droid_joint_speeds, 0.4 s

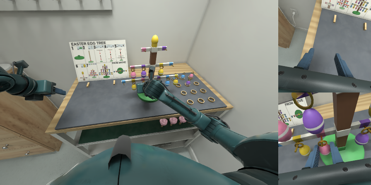R joints 36 24 -47 119 3 -88 50, 532 -101 977, 81 3 -58, 3 -100 0, 28. L joints 68 78 -63 122 65 -72 45, 478 339 1026, 57 0 -82, -1 -100 0, 56. Torso joints 408. Base. Camera 110 -12 1339, 71 -10 -70, -14 -99 0

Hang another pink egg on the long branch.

[0.01, -0.02, 0.00, -0.10, 0.00, 0.08, -0.01, 0.61, 0.00, 0.00, 0.00, 0.00, 0.00, 0.00, 0.00, 0.49, 0.000, 0.000, 0.000, 0.000]
